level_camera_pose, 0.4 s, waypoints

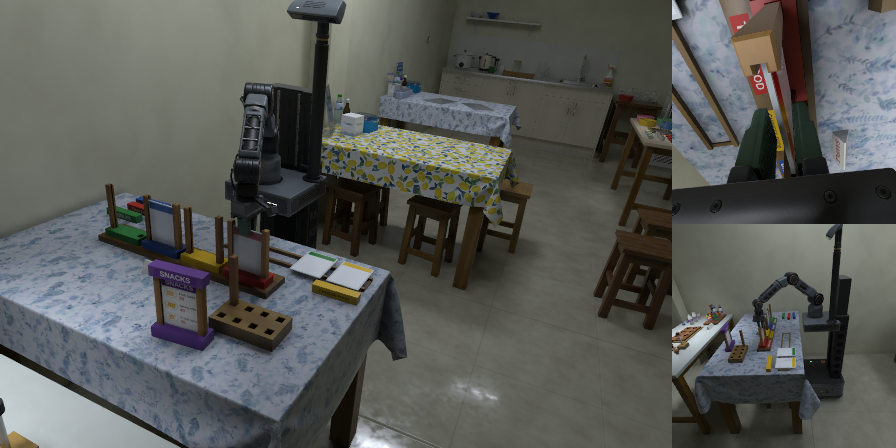R -217 647 1300, 0 100 0, -42 0 -91, 18. Base. Camera 839, 3 42 91, 100 -8 0
R446662575500600500458500409018 B500500500

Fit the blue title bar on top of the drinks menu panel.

R443649578500600500458500409050
